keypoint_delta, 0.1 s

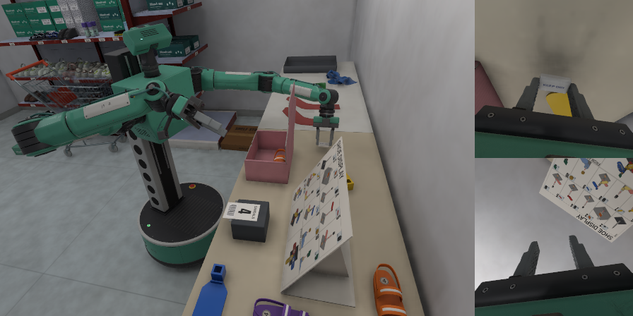R -79 343 659, 82 33 -47, 13 69 71, 50. L 341 697 1119, -11 92 -38, 96 0 -28, 47. Base. Camera 1524, -5 55 83, 100 9 0

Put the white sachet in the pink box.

R499499500501501501501501501 L499465531499501505506501499 B500500500
